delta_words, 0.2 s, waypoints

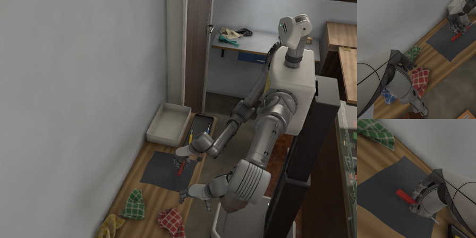R 28 1327 1124, 1 100 1, -98 0 20, 9, tips 16 35 135, 25 61 135, 6 60 136, -11 58 131. L 92 1209 819, 0 100 0, 91 0 -41, 104, tips 9 10 133, 25 -112 135, 6 -113 135, -11 -113 131. Base. Camera 1371, 1 66 75, 100 -1 0

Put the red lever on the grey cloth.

R left 11 down 10 near 28 tipaway 0 close 9t502516495i499492497m500494498r500497499 L right 2 down 4 near 8 cw 2 B500500500
